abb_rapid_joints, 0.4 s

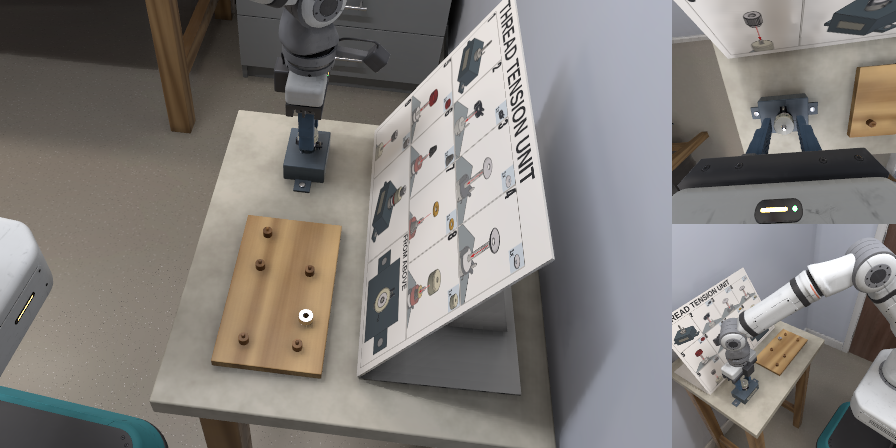R joints -46 36 89 0 55 40, 475 424 64, 0 0 -100, 10 -100 0, 35. Torso joints 453. Camera 630 -259 718, -10 62 -78, 98 21 5
MoveAbsJ [-45.6,35.8,88.5,0.1,55.3,39.9], vmax, fine, tool0;
g_MoveTo 35.2;
Set_torso [452.6];

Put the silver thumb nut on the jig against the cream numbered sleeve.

MoveAbsJ [-45.4,34.6,88.3,0.1,56.7,39.7], vmax, fine, tool0;
g_MoveTo 35.1;
